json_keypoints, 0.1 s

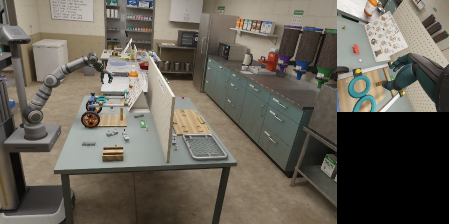R 528 189 308, 0 0 -100, 81 58 0, 39, tips 12 14 104, 18 65 105, 3 65 105. Base. Camera 719 -1602 831, 15 91 -38, 99 -13 8
{"arm": {"points": [527.3, 189.0, 428.4, 503.5, 171.5, 308.4, 551.6, 205.7, 308.4], "thumb": [12.2, 13.5, 104.4], "index": [17.7, 64.9, 105.3], "middle": [3.5, 65.4, 105.1]}, "base": [0.0, 0.0, 0.000]}

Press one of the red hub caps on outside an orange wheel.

{"arm": {"points": [528.0, 189.1, 427.9, 504.2, 171.4, 307.9, 552.6, 205.9, 307.9], "thumb": [12.4, 13.0, 104.4], "index": [17.7, 65.0, 105.3], "middle": [3.5, 65.5, 105.1]}, "base": [-3.2, 6.0, 0.045]}
